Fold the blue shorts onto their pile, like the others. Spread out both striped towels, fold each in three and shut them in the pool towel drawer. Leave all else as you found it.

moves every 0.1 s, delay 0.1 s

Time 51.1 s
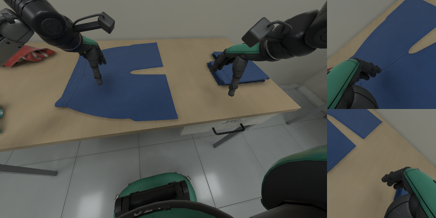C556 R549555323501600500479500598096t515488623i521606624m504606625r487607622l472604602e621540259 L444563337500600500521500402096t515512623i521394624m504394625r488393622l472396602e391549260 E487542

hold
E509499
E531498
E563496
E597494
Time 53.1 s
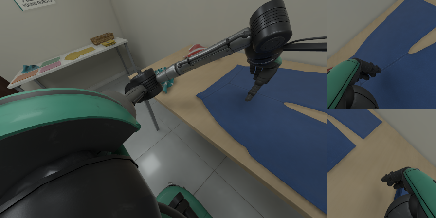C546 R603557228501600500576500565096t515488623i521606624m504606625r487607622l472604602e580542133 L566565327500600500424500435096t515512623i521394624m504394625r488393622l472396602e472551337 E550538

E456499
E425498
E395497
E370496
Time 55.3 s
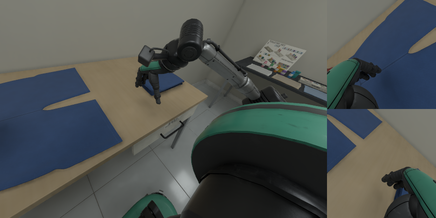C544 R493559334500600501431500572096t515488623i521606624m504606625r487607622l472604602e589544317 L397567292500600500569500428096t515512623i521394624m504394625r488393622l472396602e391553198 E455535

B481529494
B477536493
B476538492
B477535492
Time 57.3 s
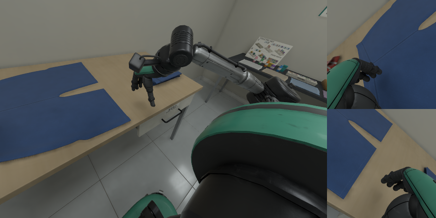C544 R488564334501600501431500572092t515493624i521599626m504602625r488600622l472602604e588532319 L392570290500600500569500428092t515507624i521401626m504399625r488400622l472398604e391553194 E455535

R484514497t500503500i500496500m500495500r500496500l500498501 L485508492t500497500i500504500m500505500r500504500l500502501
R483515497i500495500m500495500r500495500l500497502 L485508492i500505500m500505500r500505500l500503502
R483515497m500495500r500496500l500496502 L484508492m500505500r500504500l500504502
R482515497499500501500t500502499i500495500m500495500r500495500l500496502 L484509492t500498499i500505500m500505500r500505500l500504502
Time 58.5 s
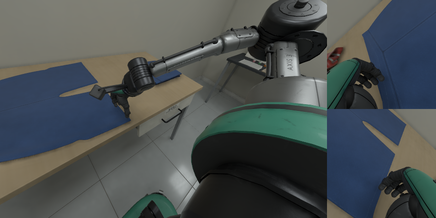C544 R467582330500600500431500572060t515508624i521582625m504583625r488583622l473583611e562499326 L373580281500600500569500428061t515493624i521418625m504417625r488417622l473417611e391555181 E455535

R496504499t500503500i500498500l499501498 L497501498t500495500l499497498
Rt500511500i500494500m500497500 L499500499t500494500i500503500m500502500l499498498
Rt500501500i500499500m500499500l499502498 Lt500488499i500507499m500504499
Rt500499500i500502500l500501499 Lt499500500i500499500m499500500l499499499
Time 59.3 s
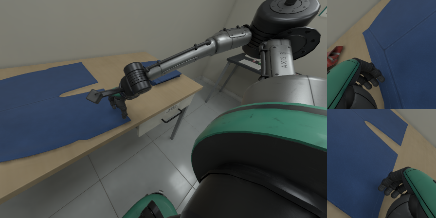C544 R466584330500600500431500572055t515512625i521582625m504581625r488583622l473584609e560499327 L372582281500600500569500428054t515488624i521419625m504419625r488418622l472415610e391555180 E455535

R497515502 L495520505
R497514501 L496518505e501503502
R498512501 L497515503
R500509500 L498511501
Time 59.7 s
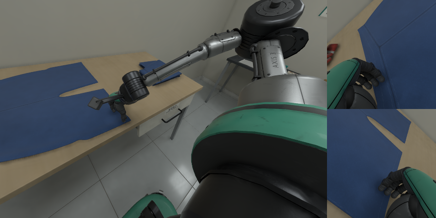C544 R464591331500600500431500572055t515512625i521582625m504581625r488583622l473584609e555501329 L370591283500600500569500428055t515488624i521418625m504419625r488418622l472415610e392557181 E455535

R500507500 L499508500
R500505500 L500505500
R500504501 L500504500
R500503500 L500503500
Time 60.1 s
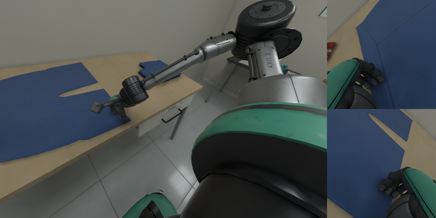C544 R464594331500600500431500572055t515512625i521582625m504581625r488583622l473584609e554502330 L370593283500600500569500428055t515488624i521418625m504419625r488418622l472415610e393558181 E455535

R500502500 L499502500
hold
Rm500501500 L500501500
hold
hold
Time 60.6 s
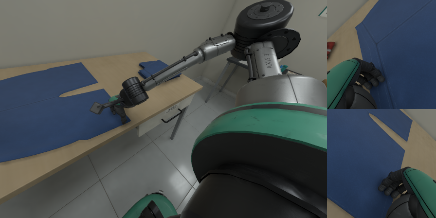C544 R464594331500600501431499572055t515512625i521581625m504581625r488583622l473584609e554502330 L369594283500600500569500428055t515488624i521418625m504419625r488418622l472415610e393559181 E455535

Lm499499500 E502500
E518500
Lm500499501 E547500
Lm500499501 E582500
Rm500502501 E611500
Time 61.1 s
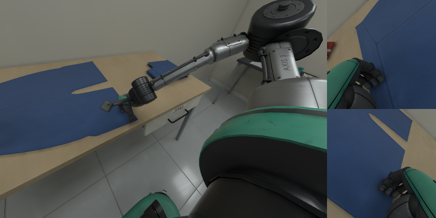C546 R480593335500600501442499582055t515512625i521581625m504581625r488583622l473584609e568502320 L379594302500600500557500418055t515488624i521418625m504418625r488418622l472415610e386558197 E464535

Ri501501500 E625500
E622500
E601500
Rm499502501 Lm500499500 E567500
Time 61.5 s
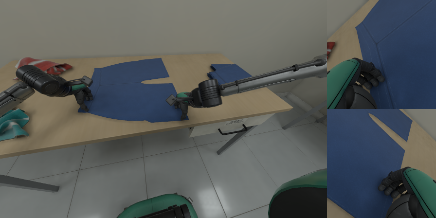C549 R528592332500600501483499599055t515512624i521582625m504582625r488583622l473584609e601501280 L422592346500600500516500401055t515488624i521418625m504418626r488418622l472415610e384557248 E490535

hold
hold
hold
Ri499500500
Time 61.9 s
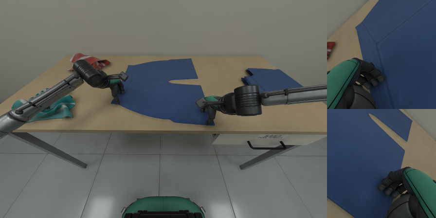C549 R544592326500600501500499600055t515512624i521582625m504582625r488583622l473584609e608500262 L443592357500600500499500400055t515488624i521418625m504418625r488418622l472415610e388557267 E500535

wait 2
R501502500m500502500 L500502500
R501503500t500502500i500497500m500499500r500497500l500498500 L500503500t500497500i500502500m500502500r500502500l500501500
Rt500508500i500496500m501498500r500493500l500494500 L500503500t501492500i500504500r500506500l500507500
Rt501516498i500492500m500496500 Lt501483498i500509499m500505499
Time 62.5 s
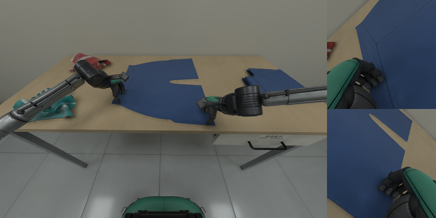C549 R544592326500600501500499600054t515513625i521581625m504581625r488581622l473583609e608501262 L443592357500600501499501400054t515487624i521419625m504419625r488419622l472416610e388557267 E500535

Rt501522496i500488499m500493499r500495500l500496500 Lt501478496i500512499m500507499r500505500l500505499
Ri500488498m500492499r500496500l500496500 Lt501482496i500511499m500508499r500505500l500504499
Rt500507499i500491499m500493500r500494500l500494500 Lt500492499m500507500r500506500l500505500
Rt500500501r500494500l500494500 Lt500499500r500506500l500506500
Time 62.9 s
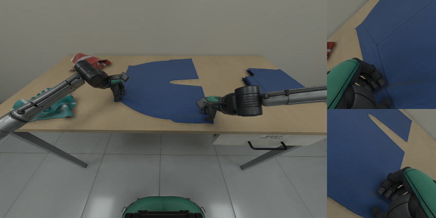C549 R544592326500600501500499600022t516534621i521571624m504572624r488573622l473575609e608501262 L443593357500600501499501400022t516466621i521430624m504427624r488427622l472425609e388557267 E500535

Rt499495501i500498500m500499500r500497500l500498500 Lt499504501i500501500m500502500r500502500l500503500
Rt499490502i500502500m500502500r500502500l500502500 Lt499510502i500497501m500499501r500498500l500498500
Rt499487502i500504501m500503501r500505500l500505500 Lt499513503i500495501m500498501r500495500l500495500
Rt499489502m500503501 Lt499512502i500494501m500498501
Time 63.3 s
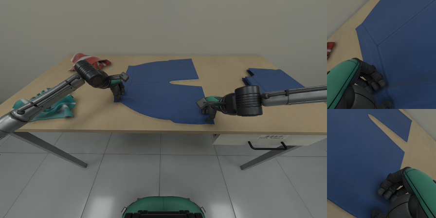C549 R544592326500600501500499600029t515528623i521571625m504572624r488571622l473574609e608501262 L443593357500600501499501400028t515472623i521430625m504428625r488428622l472426609e388557267 E500535

Rt500491501i500503501 Lt500509501m500498501
Rt500493501i500503501m500502501 Li500496500
Rm500502501 Lt500504500i500496500m500498500
Rt500500501i500499500m500499500r500498500l500498500 Lt500499500i500500501m500501500r500503500l500502500
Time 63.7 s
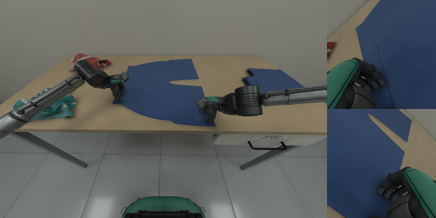C549 R544592326500600501500499600040t515519624i521573626m504574625r488575622l473577609e608501262 L443592357500600501499501400041t515482624i521426625m504426625r488425622l472424609e388557267 E500535

Rt500507499i500497499r500494500l500493500 Lt501491499i500504500m500502500r500506500l500506500
Rt501514497i500493498m500497499r500494500 Lt501480496i500510498m500505499
Rt501518496i499491498m500496499r500495500 Lt502471492i500515496m500508498r500504500
Rt501517496i499491498m500496499 Lt502475492i500514497m500508498r500503500l500503500
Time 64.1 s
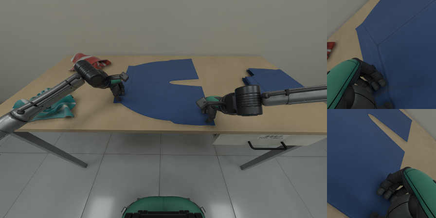C549 R544592326500600501500499600029t516527623i521570625m504572624r488569622l472570609e608500262 L443593357500600500499500400024t516469622i521432624m504429625r488431622l472429609e388557267 E500535

Rt502519494i499487497m500494499r500498500l500498500 Lt501486496m500507499r500504500l500504500
Rt502518493i500487497m500493499r500497500l500497500 Lt500496500m500505500r500505500l500505500
Rt501513495i500489498m500493499r500496500l500496500 Lt500498500i499505499m500504500r500505500l501505500
Ri500491498m500494499r500496500l500496500 Lm500504500r500505500l501504500
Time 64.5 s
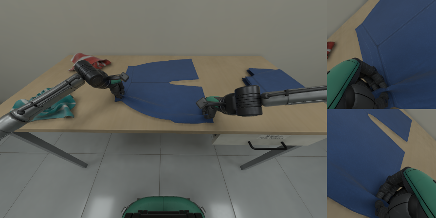C549 R545592326500600501500499600002t517546618i521560623m504565623r488566622l472568609e608501262 L443593357500600500499500400005t517457620i521438623m504435624r488435622l472434609e388557267 E500535

Rt501508498m500496500r500495500l500495500 Lm500504500l500503500
Rt501510497i500489497m500496500l500496500 Lt500494498i500507499m500504499l500502500
Rm500496499r500496500l500496500 Lt502485493i500511497m500506498r500502500
Rt501513494i499486496m500494499r500496500l500497500 Lt502482492i500513496m500507498r500502500l500502500
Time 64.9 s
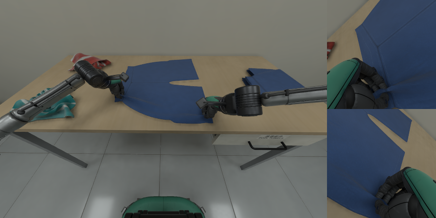C549 R545592326500600501500499600000t517546619i521560624m504561624r488560622l472562609e608501262 L443593357500600500499500400003t517457620i521440624m504438624r488439622l473438609e388557267 E500535

Rt501514493i499485495m500494498l500497500 Lt502480490i499515495m500508498r500503500
Rt501517492i499484494m500493498r500497500 Lt502479490l500502500
Rt502519490i499482493m501493497l500498500 Lt502478489i499516494m500509497r500503500l500502500
Rt502520489m501493497r500498500 Lt503477489i500517494l500502500
Rt502520489i499481493m501493497l500498500 Lt503477488r500503499l500502500
Rr500498500 Li500518493m501510497l500502500
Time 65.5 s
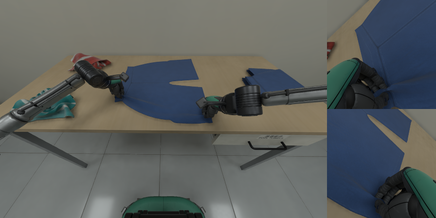C549 R544592326500600501500499600000t517547620i521560625m504558624r488556622l472558609e608501262 L443593357500600500499500400001t517456621i521440625m504440624r488442622l472441609e388557267 E500535

Rt502521489i498480492m500492497 Lt503476488i499519493r500503499l500502500
Rl501499500 Lr500502500
Lt502475487m500510496r500502500l500501500
Ri501479492r500499500l500499500 Li499520492r500502500l500501500
Rm501492497 Lm500511496l500501500
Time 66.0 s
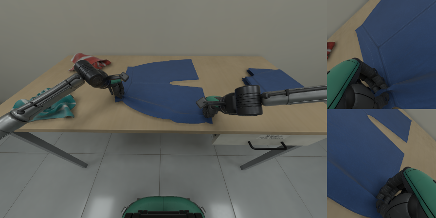C549 R544592326500600501500499600000t514547620i518560625m504557624r488554622l473556609e608501262 L443592357500600501499501400001t517456621i521440625m504441625r488445622l472443609e388557267 E500535

Rt505521488 Lt502474486
Rt505522488l500499500 Lt502474486r500502500l500501500
Rr500499500
R500501499 L500501500
R500498499 L500500499t502473486
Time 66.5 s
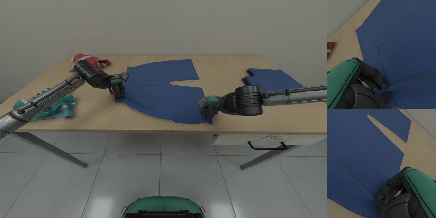C549 R544592326500600501500499600000t515547620i518559625m504557624r488553622l472555609e608500262 L443592357500600501499501400001t518457621i523441625m504441625r487446622l472445609e388557267 E500535

R500495500 L500498498
R500491500t504523488i501478491m500492497 L500496498i496520492m501511495l500501500
R500488500l500499500 L500495498r500502499
R500487499r500499500 L500494497i498522491
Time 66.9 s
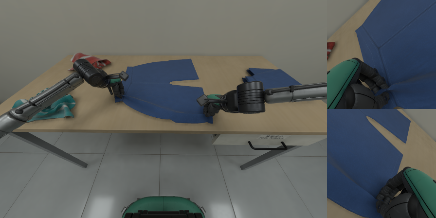C549 R544589325500600500500500600000t514547620i517559626m503557624r488553622l472555609e608499261 L443591356500600500499500400000t517456622i520440626m504442625r487447622l472445609e388557267 E500535

R500486499t506524487m502492497 L500493496
R500486500 L500492496t502473485
R500485500i503477491m501491496 L500492496i492519492m500511495l500501500
R500484500 L500493496
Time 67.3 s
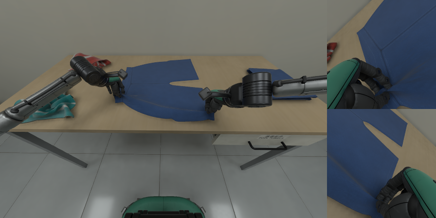C549 R544583325500600500500500600000t514547621i517559626m504557625r488552622l472554609e609497258 L443589355500600500499500400000t518456622i529444625m505442625r487448621l472446609e388556266 E500535

R500483500l500499500 L500493495
R500481500m501491496r500499500 L500493494i497521491r500501500
R500479500t504525486i501477490 L500493493
R500477499 L500492492i500522491
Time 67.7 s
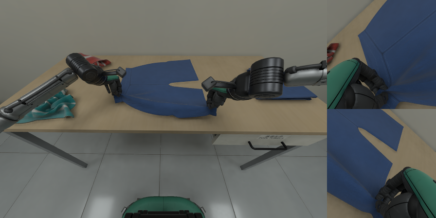C549 R544575325500600500500500600000t516547621i520559626m503555624r488551622l472553609e609494254 L443585352500600500499500400000t516455621i518441626m504444625r487449621l472447609e386555265 E500535

R500476499t504525486 L500492491
R500476500m501492496r500499500l500499500 L500491491
R500476500 L500491491
R500477500 L500490492
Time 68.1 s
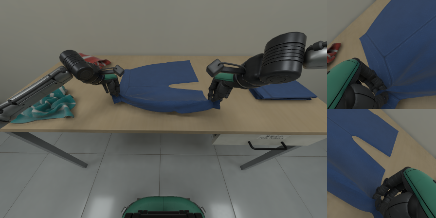C549 R544565325500600500500500600000t517548621i525557626m504555624r488550622l472552609e610492250 L443582349500600500499500400000t516455621i518441626m504444625r487449621l472447609e385553264 E500535

R500478500 L500489492
R501478500 L500488492
R500477500 L501487492
R500477500 L500485493
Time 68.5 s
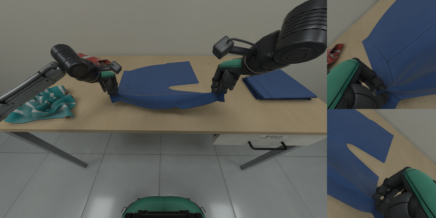C549 R545556325500600500500500600000t517548621i525557626m504555624r488550622l472552609e610491248 L443578346500600500499500400000t516455621i518441626m504444625r487449621l472447609e384552263 E500535

R500477501 L500484493
R500477500 L500484492
R500477500 L500483492
R500477500 L500483492
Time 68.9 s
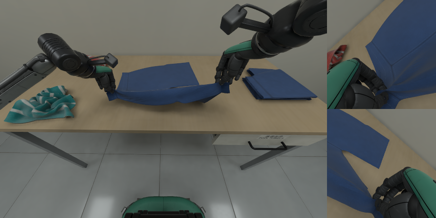C549 R544547325500600500501500600000t517548621i525557626m504555624r488550622l472552609e610489245 L443571343500600500499500400000t516455621i518441626m504444625r487449621l472447609e383550263 E500535

R501479500 L500484493e498491501
R500479500 L499484493
R500481500 L499485493
R500483501 L500486494
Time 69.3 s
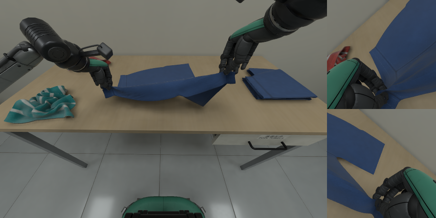C549 R544537326500600500500500600000t517548621i525557626m504555624r488550622l472552609e608487243 L443564340500600500499500400000t516455621i518441626m504444625r487449621l472447609e382547263 E500535

R500485500 L500487495
R500487500 L500488496
R500490500 L500491497
R500493500 L500494498
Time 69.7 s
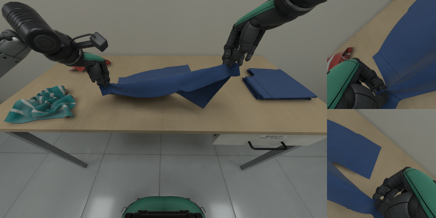C549 R544532326500600500500500600000t517548621i525557626m504555624r488550622l472552609e608486243 L443559338500600500499500400000t516455621i518441626m504444625r487449621l472447609e382545263 E500535

R500496500 L500496499
hold
hold
hold
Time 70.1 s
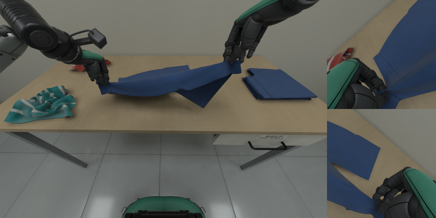C549 R544531326500600500500500600000t517548621i525557626m504555624r488550622l472552609e608485243 L443558338500600500499500400000t516455621i518441626m504444625r487449621l472447609e382545264 E500535

hold
hold
hold
hold
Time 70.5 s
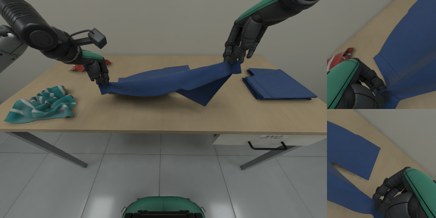C549 R544531326500600500500500600000t517548621i525557626m504555624r488550622l472552609e608485243 L443558338500600500499500400000t516455621i518441626m504444625r487449621l472447609e382545264 E500535

hold
hold
hold
R500499506 L500500503
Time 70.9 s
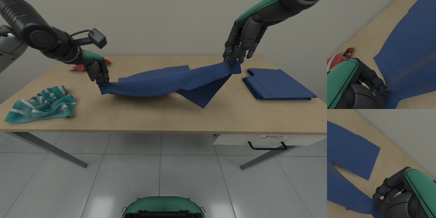C549 R544531326500600500500500600000t517548621i525557626m504555624r488550622l472552609e608485243 L443558338500600500499500400000t516455621i518441626m504444625r487449621l472447609e382545264 E500535

R500499513 L499501508
R499500519500499500500 L499501512500499501500
R499500523 L499502514
R499499527 L499502516500499500500
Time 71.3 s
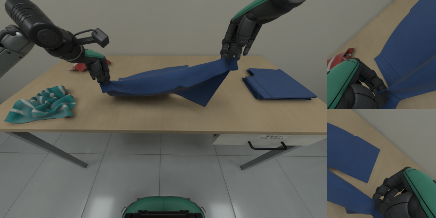C549 R544531332500600500500500600000t517548621i525557626m504555624r488550622l472552609e605484246 L443559342500600500500500400000t516455621i518441626m504444625r487449621l472447609e383545266 E500535

R498499529501499500500 L498502517
R498499529 L498503517500499500500
R499500530500499500500 L498503517500498500500
R499500529500499500500 L499503517
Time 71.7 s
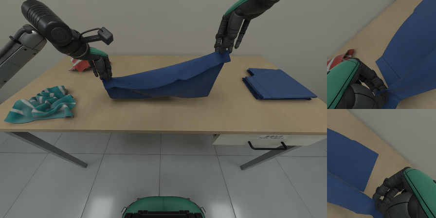C549 R543531344500600500498500600000t517548621i525557626m504555624r488550622l472552609e600482253 L442560349500600499501499400000t516455621i518441626m504444625r487449621l472447609e386546269 E500535

R498500528501499500500e492508521 L499503517501499500500
R498500528e494513523 L499504516501499500500
R499502529501499500500e493514524 L498504516
R499504530e492516524 L498505516500499500500
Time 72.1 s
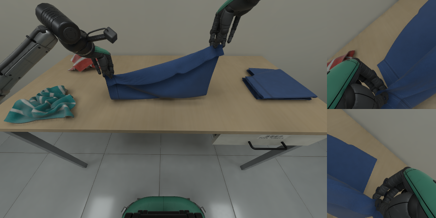C549 R543531357500600500497500600000t517548621i525557626m504555624r488550622l472552609e596485263 L442562356500600500503500400000t516455621i518441626m504444625r487449621l472447609e389547273 E500535

R498507530501499500500e491518525 L498506516500498500500
R498509530500499501500e488516524 L498507517
R498508530e487515521 L498506517501499500500
R498508528501499500500e487517521 L498507514
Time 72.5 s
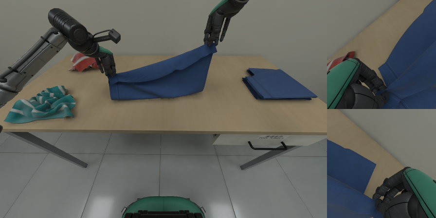C549 R542535371500600499495501600000t517548621i525557626m504555624r488550622l472552609e590493275 L441565364500600499505499400000t516455621i518441626m504444625r487449621l472447609e393548276 E500535

R497508524e491524520 L498506512501499500500
R495506519501498499500e494533521 L499504510
R499505514501499500500e498538520 L500503507500499500500
R503503508e500527511 L500502504e502501501
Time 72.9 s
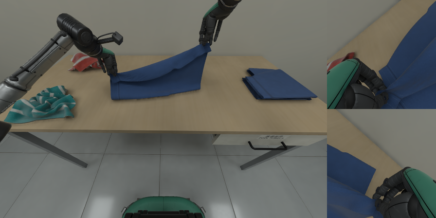C549 R540538379501600500493500600000t517548621i525557626m504555624r488550622l472552609e587502282 L440567369500600500506500400000t516455621i518441626m504444625r487449621l472447609e395548278 E500535

Le500499500
L500498499
hold
hold
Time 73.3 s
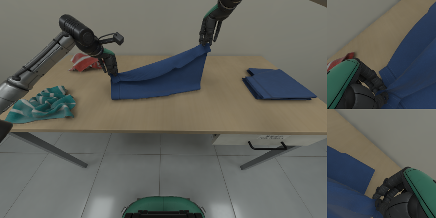C549 R541538381500600500493500600000t517548621i525557626m504555624r488550622l472552609e587509285 L440568369500600500506500400000t516455621i518441626m504444625r487449621l472447609e396548279 E500535

hold
hold
hold
R501499498 L500499498 B501500500
R501499497 L501499497 B502501500
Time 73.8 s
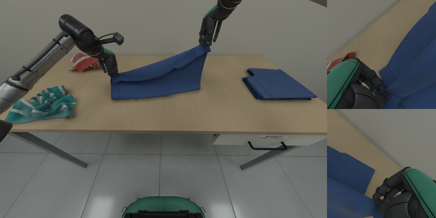C549 R541538381500600500493500600000t517548621i525557626m504555624r488550622l472552609e587509285 L440568369500600500506500400000t516455621i518441626m504444625r487449621l472447609e396548278 E500535

R502500496 L501500497 B503501500
R501500495 L501500496 B505501501
R502499494 L502499494 B506502501
R503499494 L503499494 B506502501
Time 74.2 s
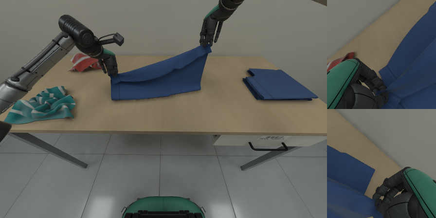C549 R542538379500600500493500600000t517548621i525557626m504555624r488550622l472552609e588509284 L441568368500600500506500400000t516455621i518441626m504444625r487449621l472447609e395548278 E500535

R503500493 L502500493 B507502500
R503498491500501500500 L503499491 B508502500
R504499490 L504499491 B509503501
R504500490 L504500491 B510503501
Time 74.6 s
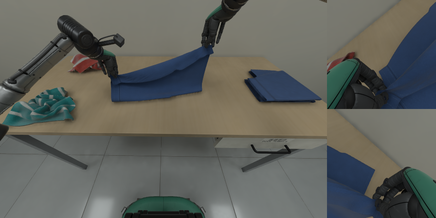C549 R543538376500600500494500600000t517548621i525557626m504555624r488550622l472552609e591509283 L442568365500600500506500400000t516455621i518441626m504444625r487449621l472447609e394549277 E500535

R504499489 L503500490 B511503501
R505499488 L504500489500501500500 B512503501
R505500487 L505499488 B512504501
R505499486 L506499487 B513504501
